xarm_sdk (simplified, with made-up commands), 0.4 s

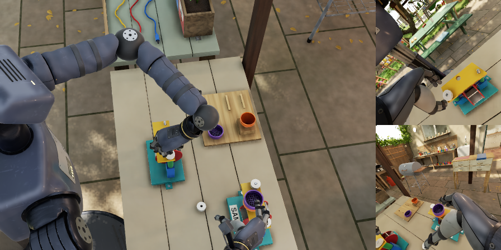R 500 -262 303, 7 76 -64, 100 -9 0, 96, tips 15 -12 123, 21 106 124, 4 106 125, -13 107 122, -28 104 102. L 421 36 219, 0 0 -100, 93 -36 0, 42, tips 15 -18 125, 24 -75 126, 6 -76 125, -10 -40 66, -21 -39 60. Base. Camera 189 -553 1403, 23 46 -86, 91 -41 2
right.set_servo_cartesian([500.1, -262.2, 302.6, 179.8, -50.0, 85.0])
right.set_gripper_position(850)
right.move_thumb(15.0, -12.1, 123.1)
right.move_index(21.1, 105.7, 124.2)
right.move_middle(4.0, 106.3, 125.3)
right.move_ring(-12.5, 106.7, 121.6)
right.move_little(-28.1, 104.4, 102.2)
left.set_servo_cartesian([421.1, 35.7, 218.8, 179.8, -0.1, 69.0])
left.set_gripper_position(376)
left.move_thumb(14.8, -18.1, 124.6)
left.move_index(23.6, -75.4, 125.6)
left.move_middle(6.5, -75.6, 125.1)
left.move_ring(-10.0, -40.0, 66.0)
left.move_little(-21.5, -38.8, 59.7)
base.move(0.0, 0.0, 0.0)

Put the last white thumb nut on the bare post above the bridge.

right.set_servo_cartesian([499.9, -262.3, 303.0, 179.8, -50.0, 85.0])
left.set_servo_cartesian([421.2, 35.4, 224.2, 179.9, -0.1, 69.1])
left.set_gripper_position(377)
left.move_thumb(14.9, -17.9, 124.6)
left.move_index(23.6, -75.5, 125.6)
left.move_middle(6.4, -75.7, 125.1)
left.move_ring(-10.0, -40.2, 65.8)
left.move_little(-21.0, -38.9, 59.3)
base.move(0.2, 0.0, 0.0)
